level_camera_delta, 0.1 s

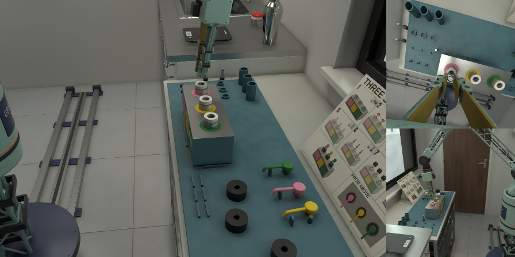R 30 502 1052, -14 99 -2, 24 2 -97, 19. Base. Camera 716, 0 58 81, 100 0 0

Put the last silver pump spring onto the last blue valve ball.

R500500499503498500481 B500500500
